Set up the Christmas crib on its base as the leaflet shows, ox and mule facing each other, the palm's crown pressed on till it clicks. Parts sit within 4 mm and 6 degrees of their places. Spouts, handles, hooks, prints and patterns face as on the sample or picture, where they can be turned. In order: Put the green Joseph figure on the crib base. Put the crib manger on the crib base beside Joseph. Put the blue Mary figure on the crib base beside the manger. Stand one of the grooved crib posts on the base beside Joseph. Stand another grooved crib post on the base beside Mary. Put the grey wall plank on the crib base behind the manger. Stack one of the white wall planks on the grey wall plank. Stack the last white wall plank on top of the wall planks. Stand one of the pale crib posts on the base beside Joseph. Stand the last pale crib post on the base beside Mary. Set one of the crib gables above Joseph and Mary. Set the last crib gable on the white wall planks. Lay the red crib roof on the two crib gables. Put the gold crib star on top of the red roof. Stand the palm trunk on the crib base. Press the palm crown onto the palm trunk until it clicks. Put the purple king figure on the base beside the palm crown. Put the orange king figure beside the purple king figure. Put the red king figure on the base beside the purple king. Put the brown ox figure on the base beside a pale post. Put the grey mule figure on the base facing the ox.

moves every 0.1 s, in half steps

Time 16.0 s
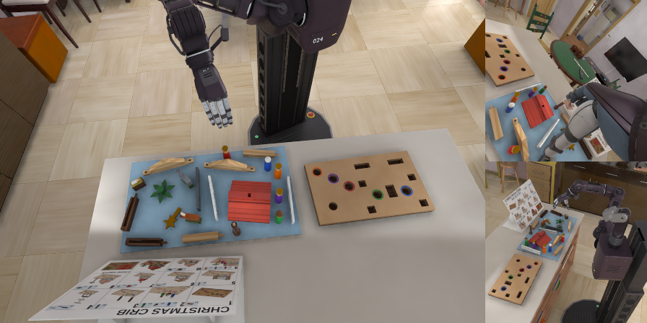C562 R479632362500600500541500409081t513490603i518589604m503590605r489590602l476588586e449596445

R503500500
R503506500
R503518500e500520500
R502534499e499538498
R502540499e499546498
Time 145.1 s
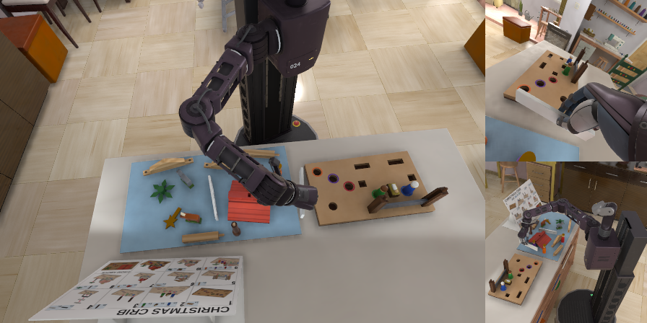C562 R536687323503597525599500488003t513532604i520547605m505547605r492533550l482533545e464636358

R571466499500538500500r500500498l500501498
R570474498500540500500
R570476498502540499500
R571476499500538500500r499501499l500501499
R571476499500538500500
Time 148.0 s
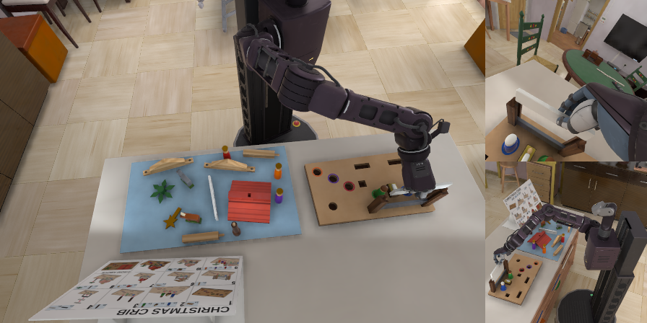C562 R606671320525597503512500401003t513532604i520547605m505547605r491535547l482535543e527614358

hold
Ri498489495r500501500l501499501
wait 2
Rl501499501
hold
Rl501498501
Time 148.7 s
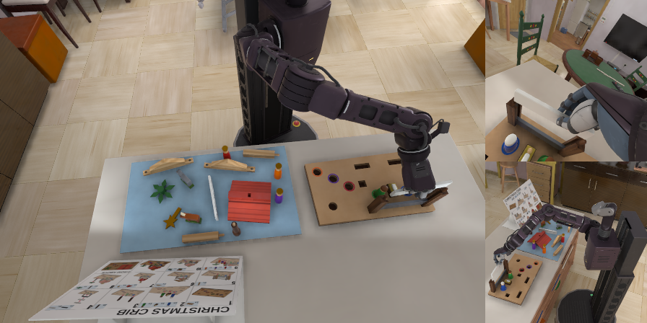C562 R606671320525597503512500401003t513532604i521546605m505547605r492536548l483532545e527614358

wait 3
R500500503500502500500
R500502503497506500500
R501504502496508501500
R503502503496508501500
R501504504496506501500e504506499
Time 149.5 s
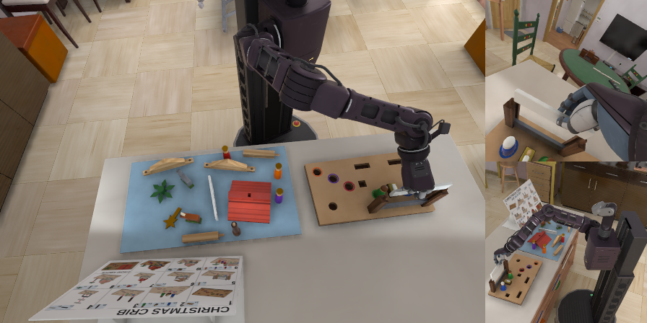C562 R606671320525597500508498400003t513532604i521546605m505547605r492536547l483532545e529614359

R501508504
R500512503
R501512502
R501510502
R501510502
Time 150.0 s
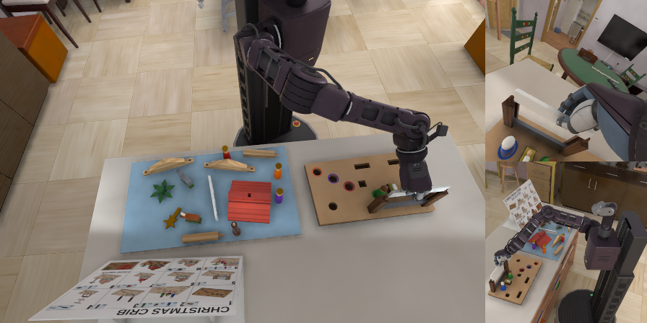C562 R606674320524597498506497400003t513532604i521546605m505547605r492536547l483532545e529616358

R500510503
R500512503
R500510503
R501510502
R501510502
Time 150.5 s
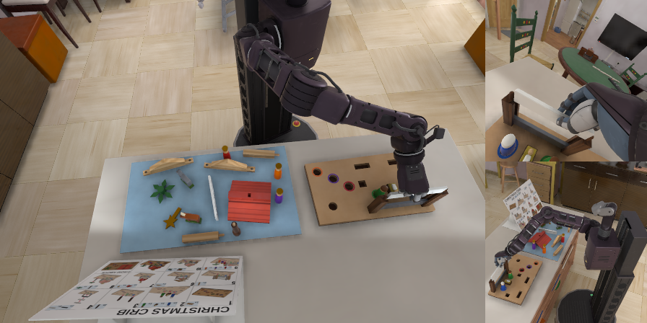C562 R606677320524597498506497400003t513532604i521546605m505547605r492536547l483532545e529617358

R500512503
R501508504
R500504503
hold
hold
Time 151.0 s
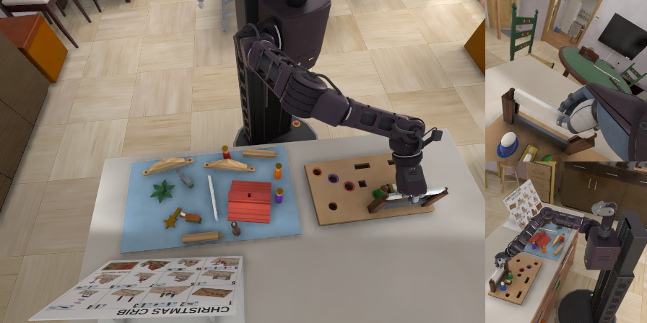C562 R606679320524597498506497400003t513532604i521546605m505547605r492536547l483532545e529619358

hold
R503518503
R503540503
R503554503e507546492
R501554502501500502500e504552492
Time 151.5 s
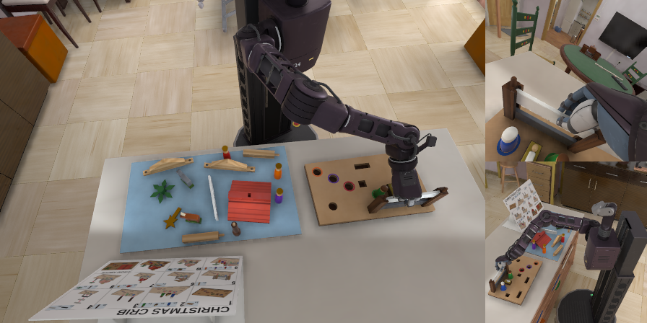C562 R607686320524597498507497400003t513532604i521546605m505547605r492536547l483532545e530624357

R501548502
R501536502
R501520504
R500506503
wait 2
Rt501510497i499495498m500495498l500500501
Rt500501500i500499500m500499500l500500501
Rt500498500i500502500m500502500l501500500
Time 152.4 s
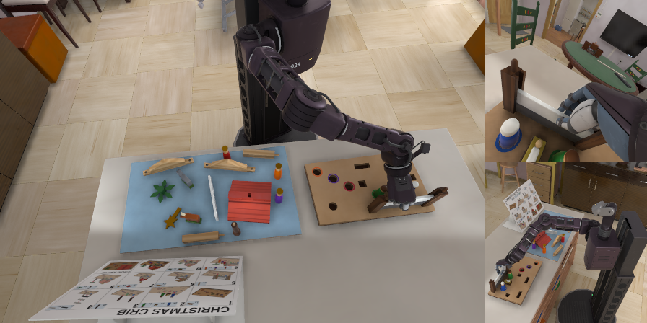C562 R607694320524597499506497400004t513531605i521547605m506548605r492536547l483532545e531630356

Rt500496500i500504500m500504500l500500499
Rt500493500i500508500m500507500r500500501l500500501
Rt500493500i499507500m500507500r500499504l500500503
Rt500496500m500504500r500499503l500500502
Rr500498505l500500502
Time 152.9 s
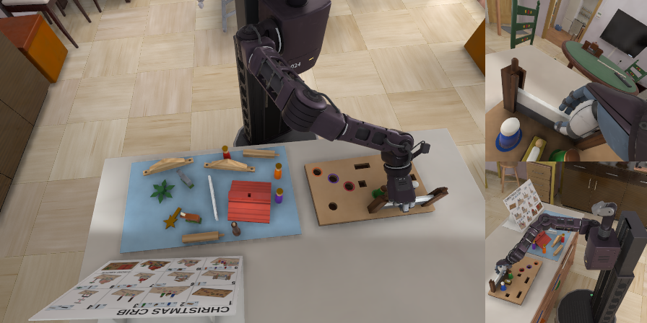C562 R607694320524597499506498400019t513524605i521555605m506555605r492535550l482532547e531630356

Rr500499504l500501503
Rr500499504
R501486502r500500502
R501464502
R500440503r500500501
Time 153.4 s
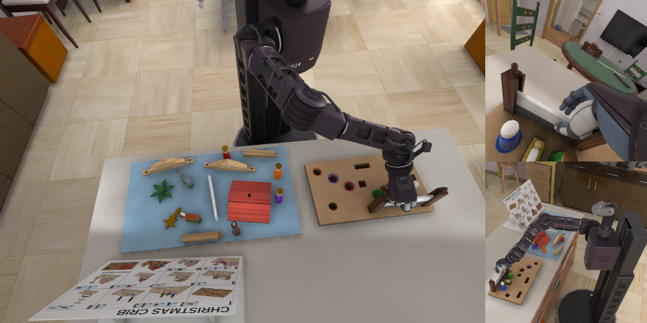C562 R607691320524597499506497400020t513523605i520556605m506556605r492534555l482533550e531629356

R500420503
R501418504e494454505
R501426502e496456508
R501448502
R501474502
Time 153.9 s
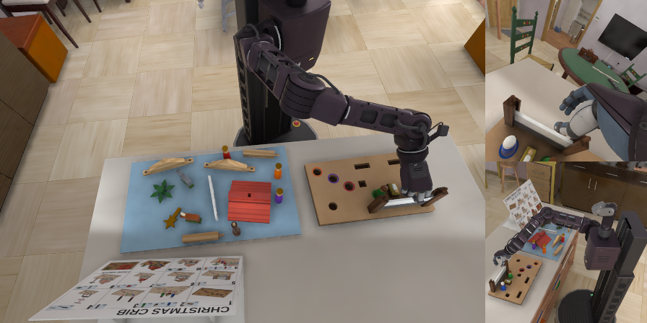C562 R607673320524597499507497400020t513523605i520556605m506556605r492534556l482533550e529618357

hold
hold
hold
B501506495
B504516487
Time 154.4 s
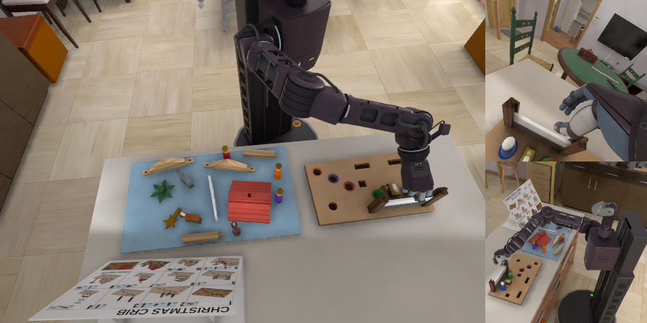C562 R606672320524597499506498400020t513523605i520556605m506556605r492534556l482533550e529618358

B507529477
B510540469
B512549461
B514556455
B515560452
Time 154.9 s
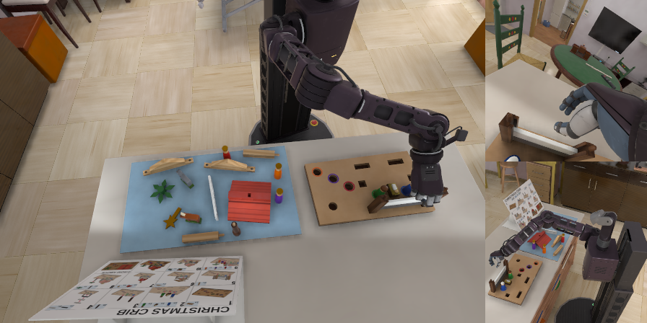C562 R612672316523597496492497400020t513523605i520556605m506556605r492534556l482533550e538618363

B517564449
R501500502 B517565448
B517564449
B515558454
B514551459
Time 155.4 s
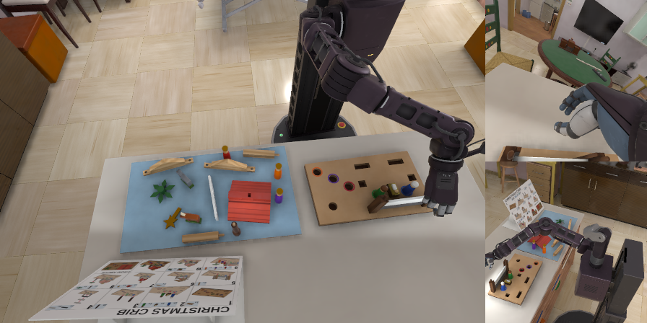C562 R617672309522597492476497403020t513523605i520556605m506556605r492534556l482533550e554618369

B511543465
B508535472
B505523481
B503511491
hold
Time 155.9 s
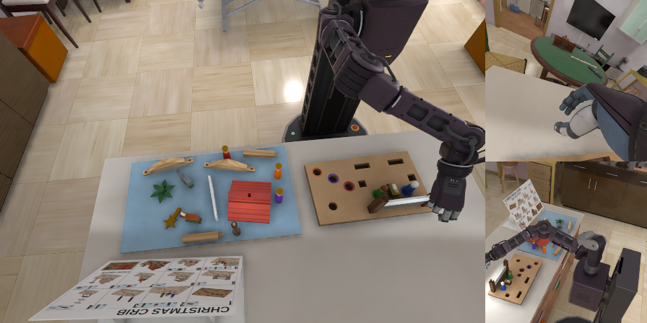C562 R620672306521597490467497406020t513523605i520556605m506556605r492534556l482533550e561618370

hold
hold
hold
hold
hold
hold
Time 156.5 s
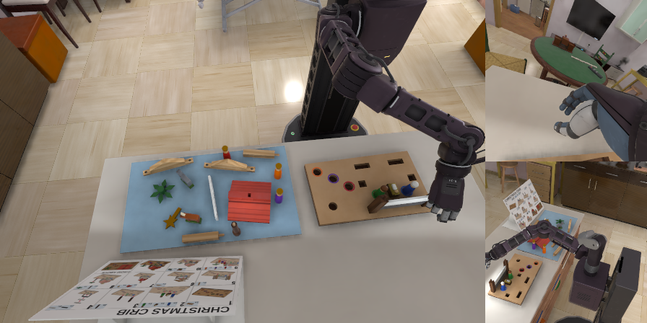C562 R619672305522597490467497406020t513523605i520556605m506556605r492534556l482533550e561618370

R468498508500506500500
R434498514500512500500
R405498520500518500500
R395498523500520500500e420484518
R391498524500520500500e418480525
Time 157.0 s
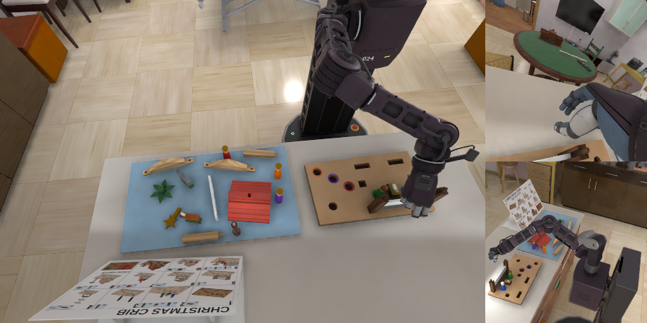C562 R602672308521597487457497410020t513523605i520556605m506556605r492534556l482533550e547616372

R392498523500520500500
R394500521503522500500
R392500523503522500500
R392498523501520502500e428498538
R392498523500520500500e430498541
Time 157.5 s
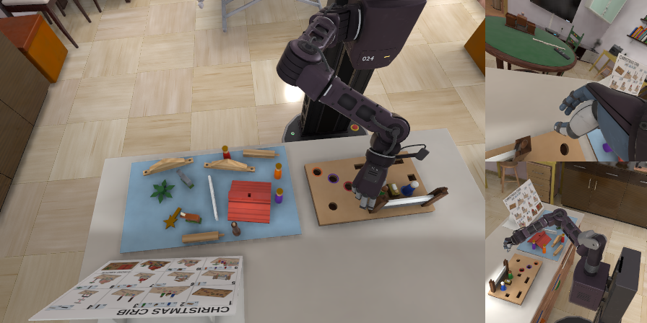C562 R573672313518597484441498419020t513523605i520556605m506556605r492534556l482533550e527614380

R392498523500522500500e433502544
R389498522500522500500e434510545
R391498521500520500500e438508550
R391498524500520500500
R392498523501522502500
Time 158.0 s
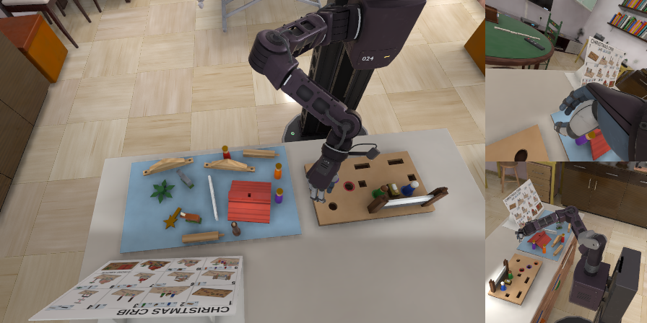C562 R547672317516597481428499431020t513523605i520556605m506556605r492534556l482533550e510616393

R392498523501522502500
R391498521500522500500
R391498521500520500500e460512550
R392498523500520500500
R394498521500520500500
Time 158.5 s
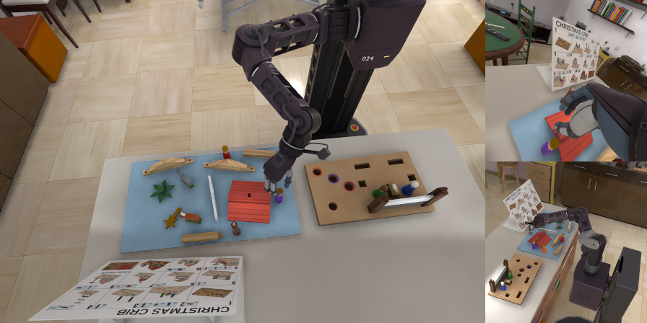C562 R515672323513597479415499447020t513523605i520556605m506556605r492534556l482533550e498620405

R393500520500522500500
R393500520500522500500
R391500521501522502500
R392500523501520502500e486512527
R394508521500520500500e489512522
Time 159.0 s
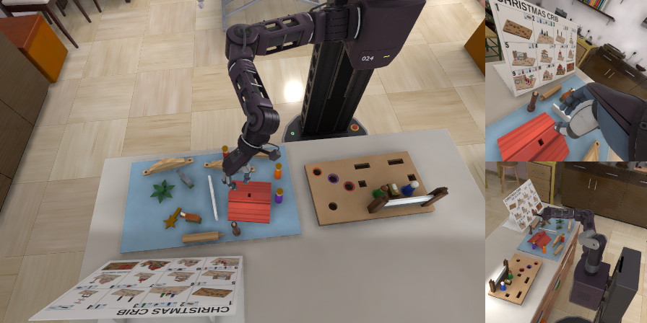C562 R486672328509597477407500464020t513523605i520556605m506556605r492534556l482533550e493625414

R398522520498520501500e491520515
R411550517498518501500e494530502
R427572515500514500500e497532497
R453586509500510500500
R477586506
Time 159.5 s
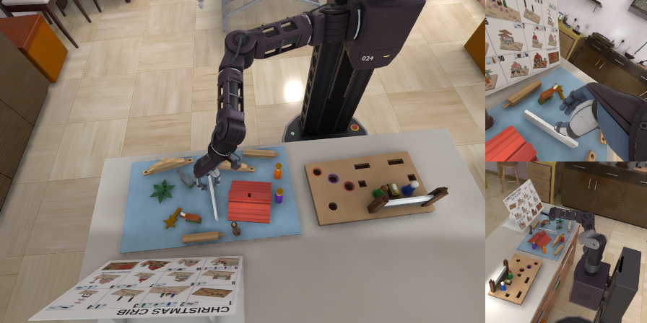C562 R465684331507597476403501476020t513523605i520556605m506556605r492534556l482533550e491632414

R493572503500502503500
R500554503
R503530500
R503510500
hold
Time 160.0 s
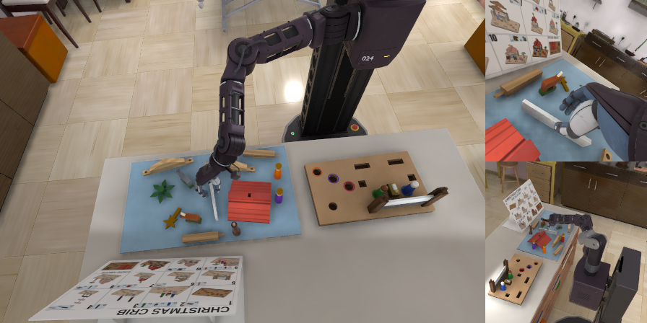C562 R463699331505597476402500478020t513523605i520556605m506556605r492534556l482533550e493635412

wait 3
R503498500
hold
hold
R503498500
hold
R503500500
R500514500
R500530500499500498500
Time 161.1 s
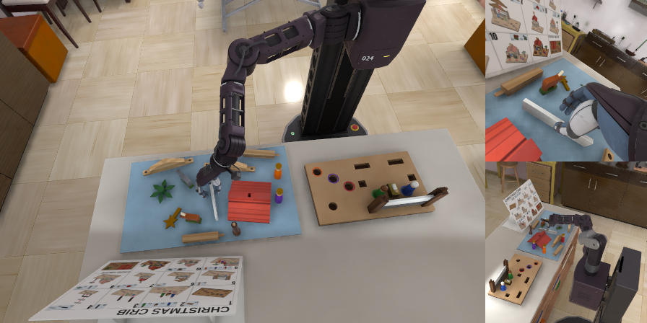C562 R463700331505597476402500478020t513523605i520556605m506556605r492534556l482533550e493636411

R500534500
R503526500
R503514500
hold
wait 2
Rt500506500i500495500m500495500
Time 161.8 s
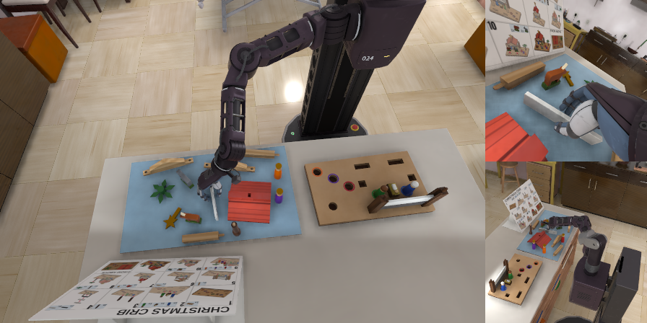C562 R463706331506597476402500478020t513523605i520556605m506556605r492534556l482533550e494638409

hold
Rt500506500i500495500m500495500
Rt500506500i500495500m500495500
Rt500505500i500495500m500495500
Rt500505500i500495500m500495500
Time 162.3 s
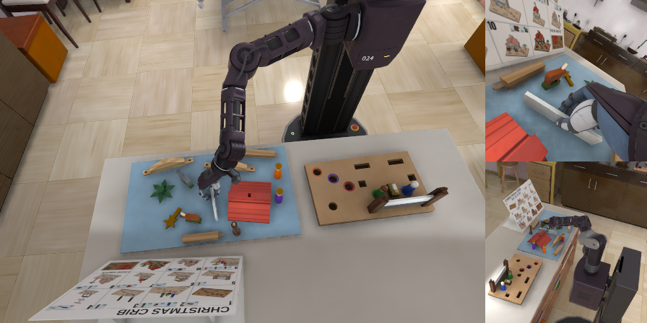C562 R463706331506597476402500478006t513530605i520549606m506549606r492534556l482533550e494638409

Rt500505498i499498499m499498499
Rt501513495i498495498m499495497r500500498l500500499
Rt502521491i498492496m499492495l500500498
Rt503522491i498490496m499490495r500500497l501500498
R504484502i498489496l501500498
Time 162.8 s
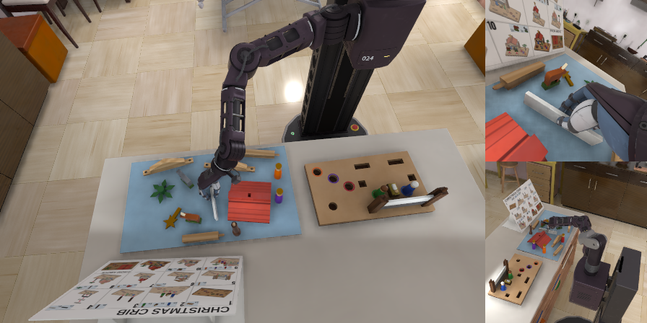C562 R463706331506597476402500478003t513532604i520548605m505548605r492534554l482533549e494638409

R504460502t502521491r500500498l501501498
R508432501m500490495r500500498
R518412501500496500500r500500498l500500498
R539406497500490500500
R560414495500482500500t502520491r500500498l500500498
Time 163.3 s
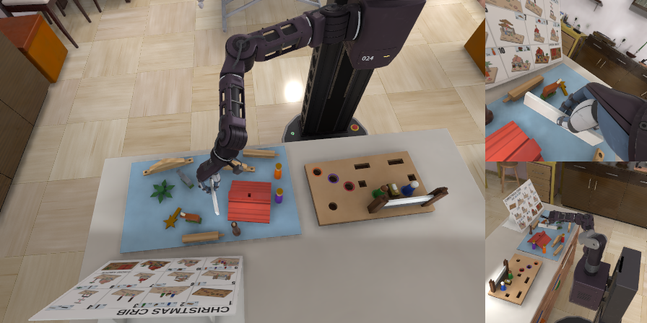C562 R467689331507597476403500475003t512533604i519548606m505548605r492534551l482533546e491633415

R582432493500476500500
R596454492500472500500
R606470492500470500500r500501498l500501499
R611480491500468500500
R611486491500468500500
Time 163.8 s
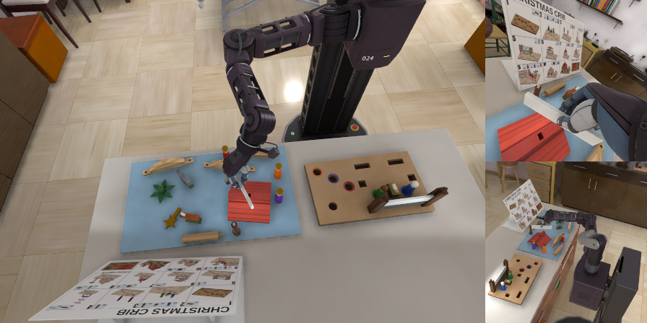C562 R489678329511597477411500455003t512533604i519548606m505548605r492534548l482534544e491631417

R609486489500468500500e509488480
R611486491502468499500e513482474
R612486489502468499500i498489495r499501499l500501499
R612486489502468499500
R611486491500468500500
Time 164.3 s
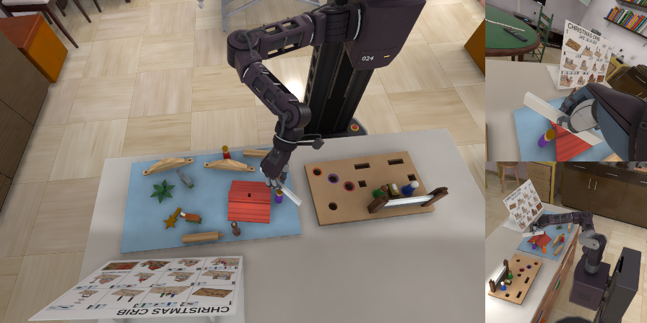C562 R520674327517597483429500429003t512532604i519548605m505548605r491535547l482535543e494628410

R609488492500468500500
R611486491499468498500e527480460
R611486491499468498500e533478455
R608484490500470500500e536478456
R611486491500468500500e539484453
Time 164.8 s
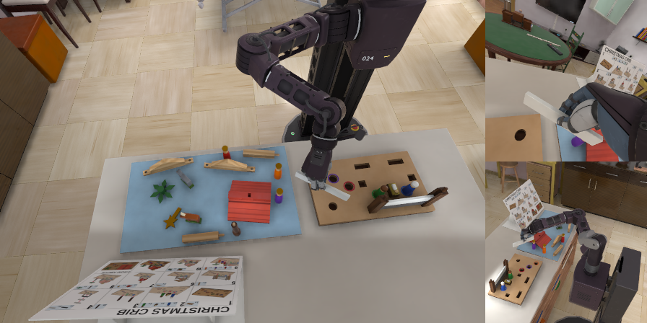C562 R546671325521597487449500414003t512532604i519548605m505548605r491535547l482536543e502623399

R611486491500468500500e544486452
R611486491500468500500e548482454
R611486491500470500500
R611484491500468500500
R611486491500468497500
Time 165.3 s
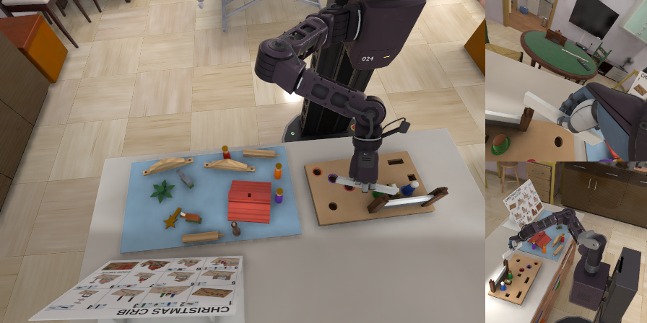C562 R574668323523597494476500403003t512532604i519548605m505548605r491535547l482536543e516619386

R609486492499470498500e560488460
R609488492500470500500e564490461
R606494492500470500500e566494464
R599504492500472500500
R576514495499478498500
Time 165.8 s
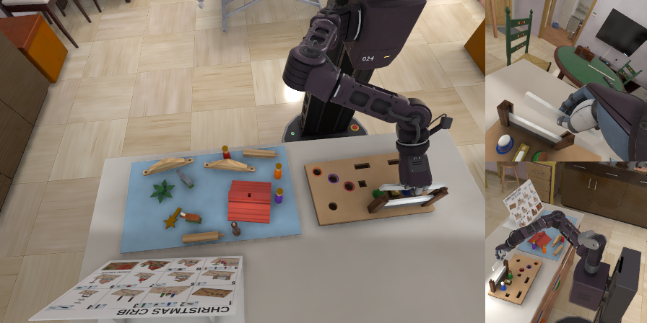C562 R604666320524597502505501400003t512532604i519548605m505548605r491535547l482536543e533617376

R544528498499486498500
R517530499
hold
hold
hold
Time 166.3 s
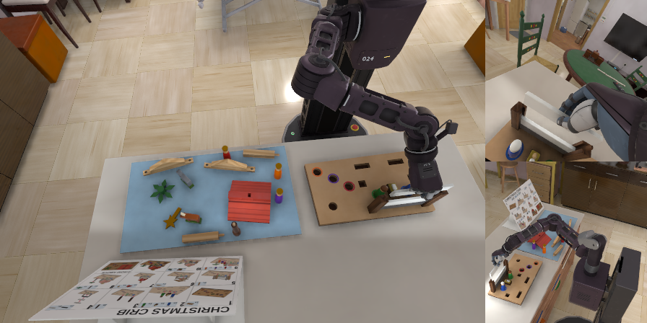C562 R610671320525597503512500401003t512532604i519548605m505548605r491535547l482536543e537620374

hold
hold
R500500503
hold
Rt501520492r500501500
hold
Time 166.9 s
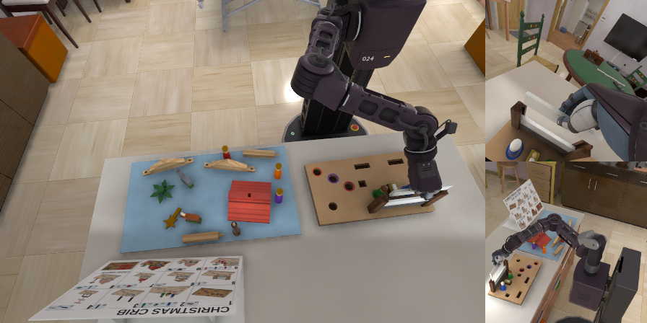C562 R610671320525597503512500401003t512532604i519548605m505548605r491535547l482536543e537621374

hold
Ri499490496l501498501
Rt502520491
hold
Rl501499502
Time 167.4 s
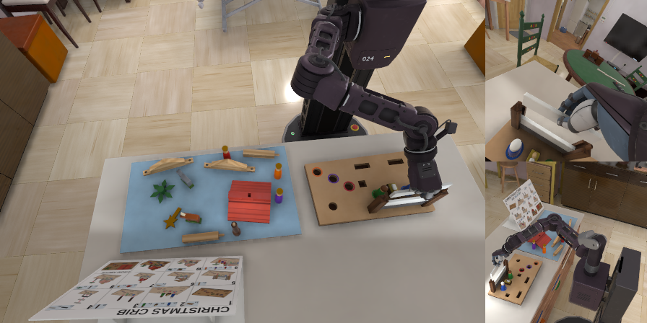C562 R610671320525597503511500401003t512532604i520547605m505548605r491536547l482534544e537621374

Rl501499502
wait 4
R503500503498500501500
R502502506496502501500
R502502506494504499500
R502502506493504498500
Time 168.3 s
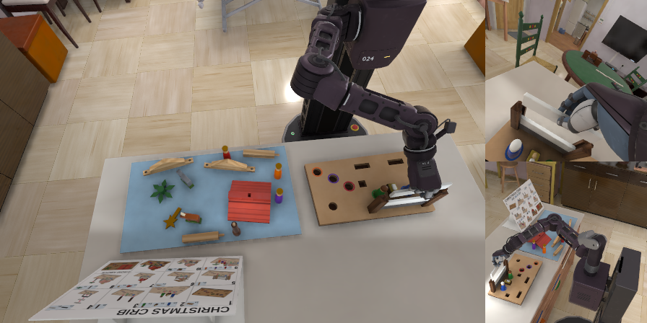C562 R610671320524597501511498401003t512532604i520547605m505548605r491536547l483533545e536621374

R502504506494504499500
R501508504497502500500
R503510503
R501512502
R501510502
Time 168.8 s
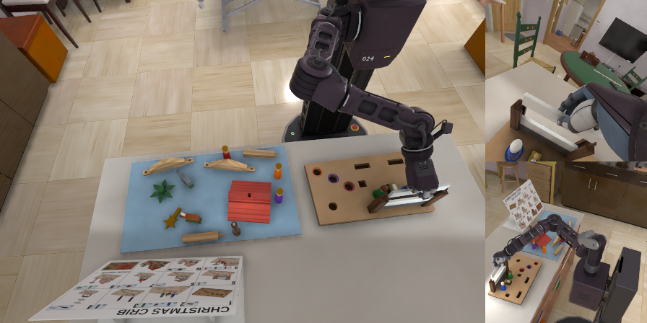C562 R610674321525597498509495400003t512532604i520547605m505548605r491536547l483533545e536622374

R501510502
R501510502
R501512502
R501512502
R503510503e502502499
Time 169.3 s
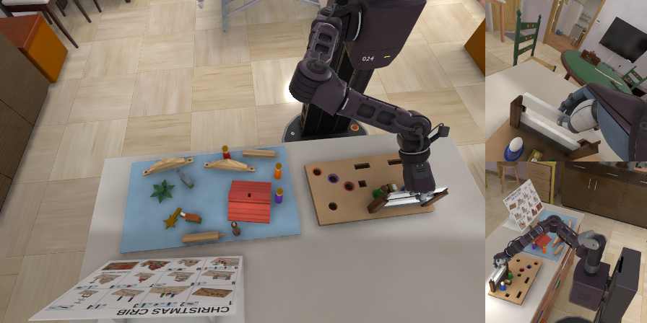C562 R610677321525597498509495400003t512532604i520547605m505548605r491536547l483533545e536624374

R503510503e500500500
R501510502e502502499
R501508502
hold
hold
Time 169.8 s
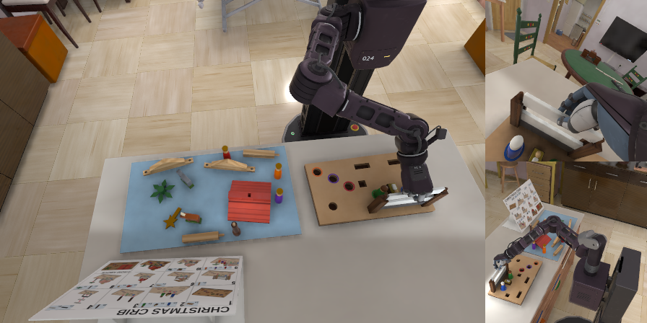C562 R610679321525597498509495400003t512532604i520547605m505548605r491536547l483533545e536625373

hold
R504516502
R504532502501502502500
R504536502
R503526500
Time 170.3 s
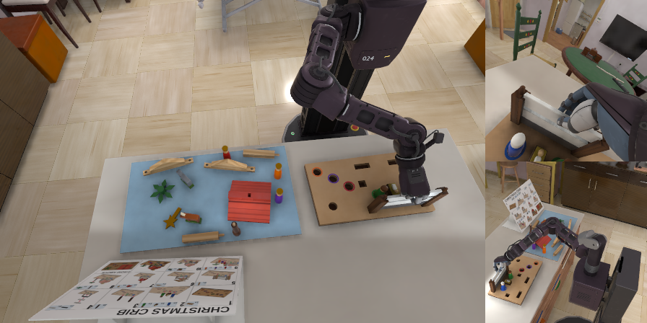C562 R610683321525597498508496400003t512532604i520547605m505548605r491536547l483533545e537628373

R501516502
R501506502500500500500
hold
hold
Rt501510496i499495498m500495497l500499500
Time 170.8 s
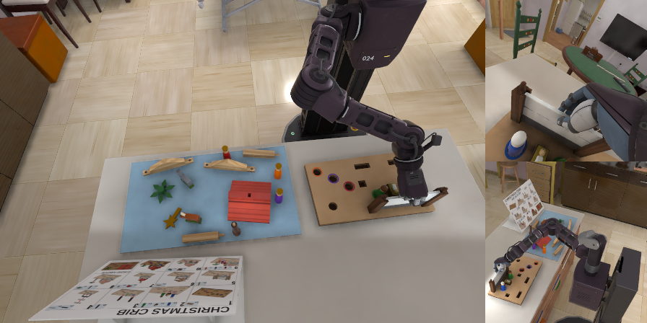C562 R611686321525597498508496400003t512532604i520547605m505548605r491536547l483533545e537629372

Rt500499500i500499500m500499500l500500501
Rt500498500i500502500m500502500l500501500
Rt500496500i500505500m500504500l500501500
Rt500493500i500508500m500508500r500500501l500500501
Rr500498505l501499502
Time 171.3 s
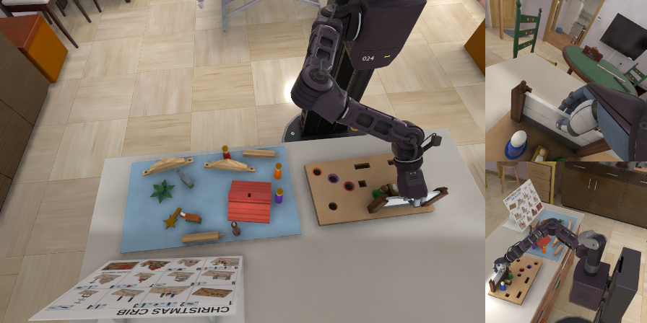C562 R611686321525597498508496400015t512526605i521553605m505554605r491536548l482533546e537629372

Ri500503500m500503500r500499503l501499502
Ri499501500r500498505
R501484502t501500500r500499504l500500501
R498458501r500499504l500500501
R483438498499500506500r500500502l500500501e490456510
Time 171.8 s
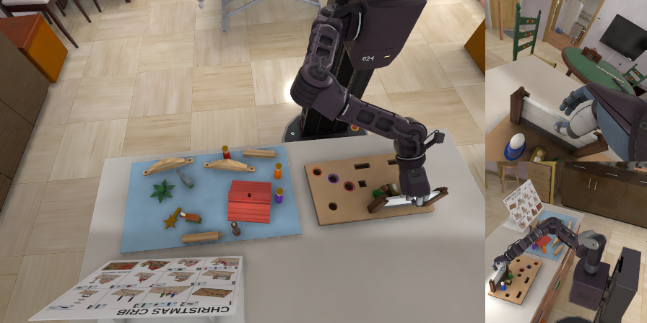C562 R610681321524597498508496400019t512524605i520555605m505555605r492534554l482532548e537627373

R454432494500500516500r500500501l500500501
R425444486500500523500
R404464482501500527500l500500501
R397482480500500528500
R397492480498500530500l501501501e466484522
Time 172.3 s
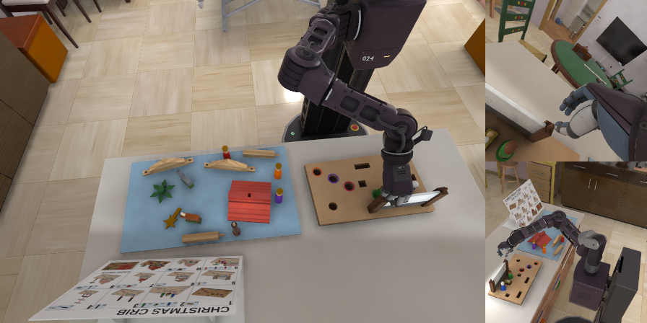C562 R587671316503600498508498400019t513524605i520555605m505555605r492534555l482532549e529618378

R395498482499500531500e471486521
R398498482499500531500e472490520
R407500483500500528500e475494517
R422498486499500524500
R448500493498500517500
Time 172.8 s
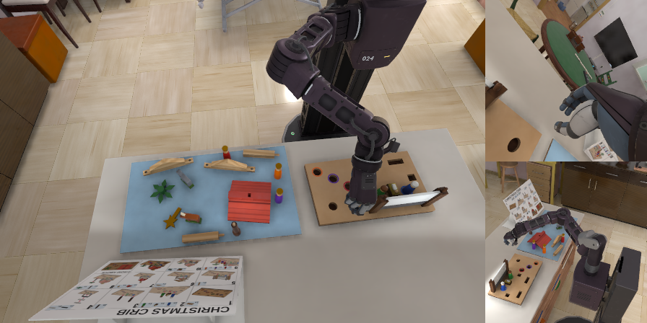C562 R564671311481598497509499400019t513524605i520555605m505555605r492534555l482533550e522616383

R478498498
R496498501
hold
hold
B500497500
B500489500
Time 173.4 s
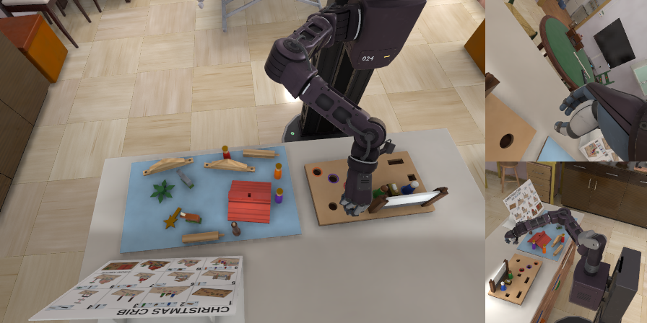C562 R561671311478597497509499400019t513524605i520555605m505555605r492534555l482533550e521616383

B500478500
B500467500
B500458500
B500450500
B500444500
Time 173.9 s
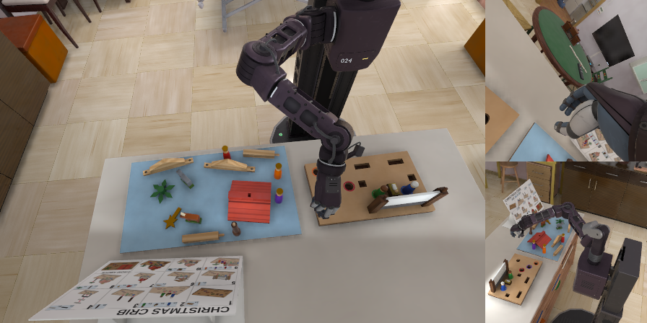C562 R540671309478597497509499400019t513524605i520555605m505555605r492534555l482533550e503616382

B500440500
B500440500
B500443500
B500447500
B500453500
